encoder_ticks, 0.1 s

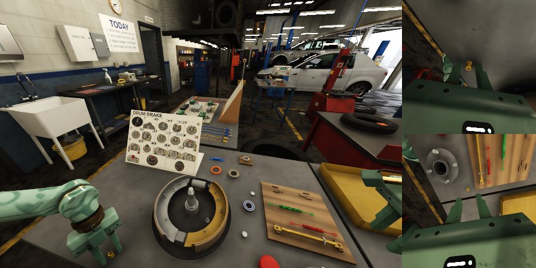R joints 134 70 -120 124 -112 107 -74, 383 -326 1065, 0 -1 -100, 100 0 0, 32. L joints 54 91 -80 131 -108 72 -107, 247 328 877, -18 -32 -93, 87 -50 0, 32. Torso joints 334. Base. Head 14 31. Camera 155 22 1395, 83 21 -51, 25 -97 0
3572,2848,678,3458,775,3261,1210,32,2667,3087,1133,3534,814,2872,834,32,334,0,0,2048,2211,2396

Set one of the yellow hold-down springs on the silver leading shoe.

3572,2848,678,3457,775,3261,1210,32,2668,3086,1134,3533,815,2874,833,6,334,0,0,2048,2211,2396
